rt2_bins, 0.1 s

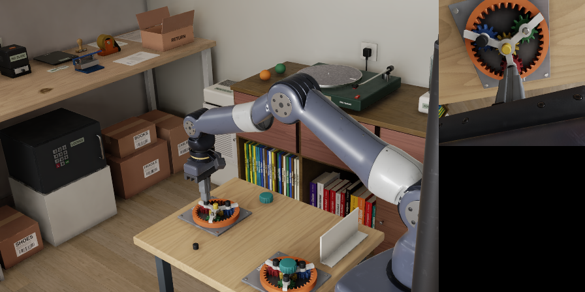R 680 177 854, 1 1 -100, -36 93 0, 0. Base. Camera -570 826 1670, 79 -44 -43, -52 -85 -7

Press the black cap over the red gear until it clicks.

0 128 128 126 128 128 128 254 128 128 128
